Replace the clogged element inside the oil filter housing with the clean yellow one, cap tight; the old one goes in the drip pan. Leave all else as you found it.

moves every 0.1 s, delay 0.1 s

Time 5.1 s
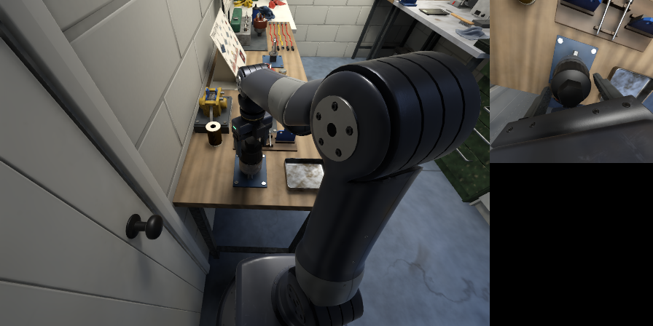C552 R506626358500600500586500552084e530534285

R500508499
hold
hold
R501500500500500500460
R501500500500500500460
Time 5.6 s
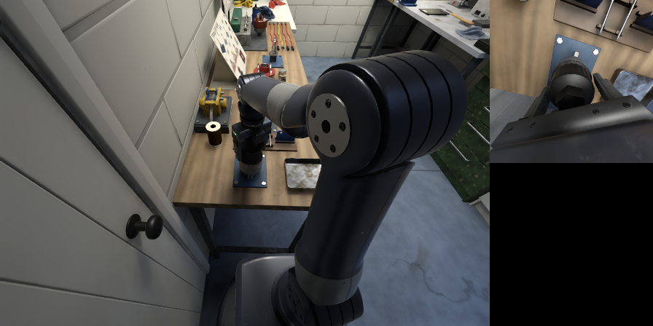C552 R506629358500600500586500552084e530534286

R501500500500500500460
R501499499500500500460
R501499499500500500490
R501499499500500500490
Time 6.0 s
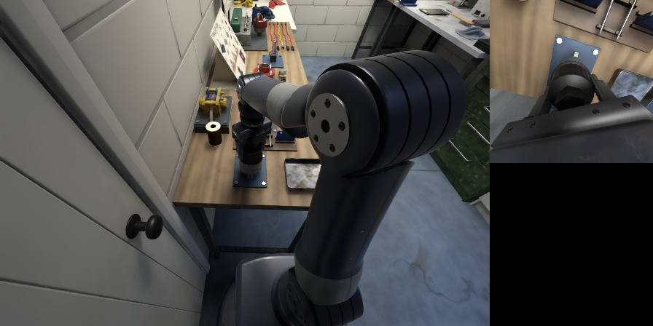C552 R506629358500600500586500552072e530534286

R500499499500499500490
R500499499500494500500
R500499499500484500500
R501499499500466501500
R500499499500449501500
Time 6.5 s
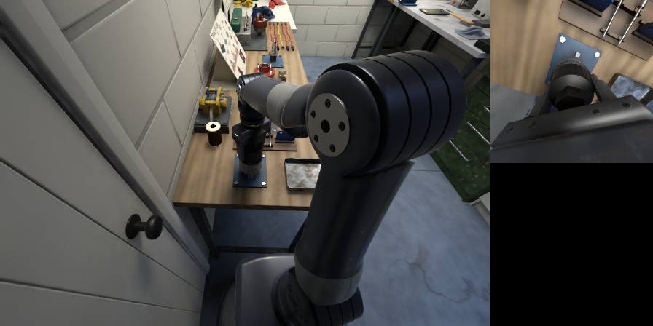C552 R506629358500600500576500565072e530534286

R500499499500442500500
R500499499499440500500
R500499499499441500500
R500499498499442500500
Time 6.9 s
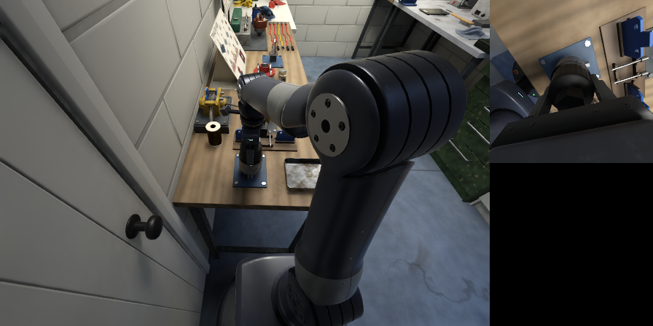C552 R506629358500600500501500600072e530534286

R500499498499441501500
R500499498499442501500
R500499497499441500500
R500499497499442500500
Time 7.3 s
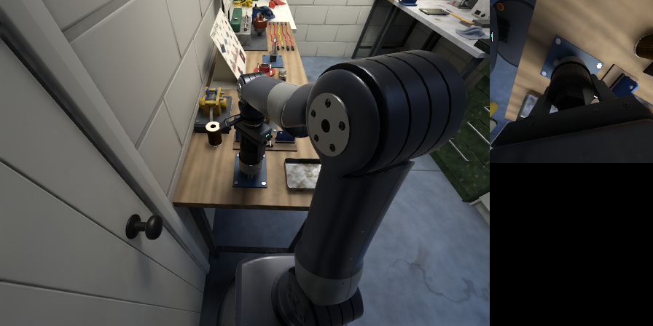C552 R506629358500600500423500564072e530534286

R500499497499441500500
R501499497499441500500
R501499497499441500500
R501499497499442500500
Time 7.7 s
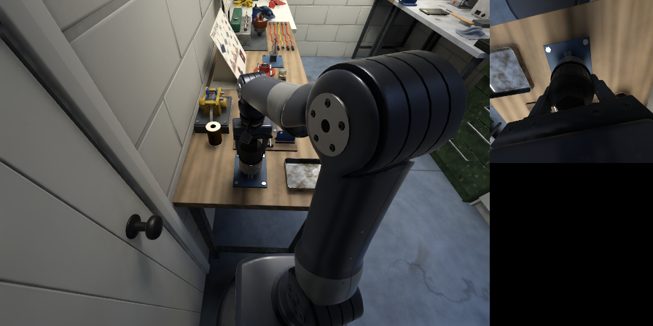C552 R506629358500600500402500482072e530534286

R501499497500441500500
R502499497500442500500
R502499497499441500500
R502499497499442500500
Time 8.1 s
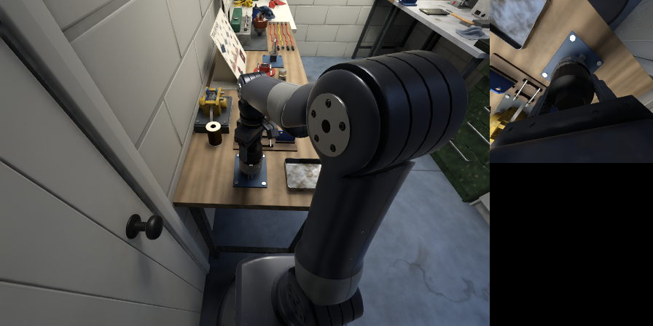C552 R506629358499600500452500412072e530534286

R502499498500441500500
R502499498500442500500
R502499498500441500500
R502499498500441500500
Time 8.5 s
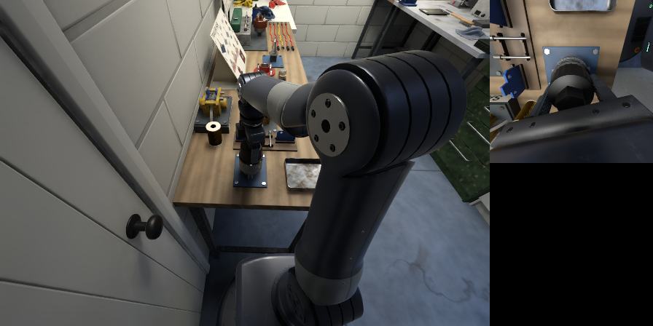C552 R506629358499600500537500407072e530534286

R502498499500441500500
R502498499500442500500
R502497499500441500500
R502496499501445500500
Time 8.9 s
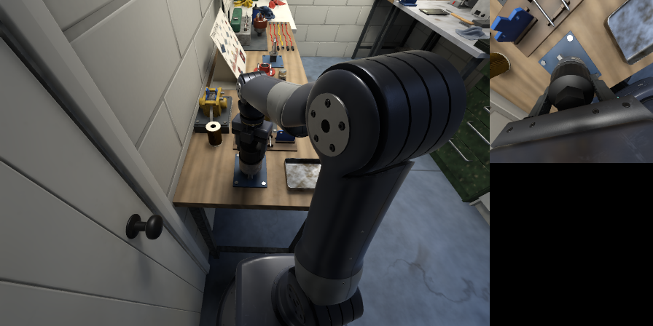C552 R506629358500600499595500470072e530534286

R501496499500466500500
R501496500500487500500
hold
hold
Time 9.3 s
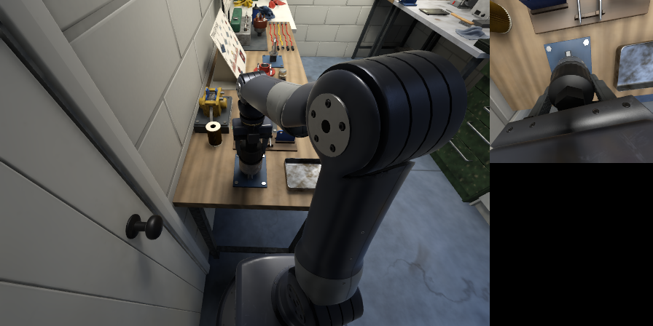C552 R506629358500600499599500511072e530534286

R501498500500503500510
R501499500500510500509
R501500499500529500500
R501501499500548500500
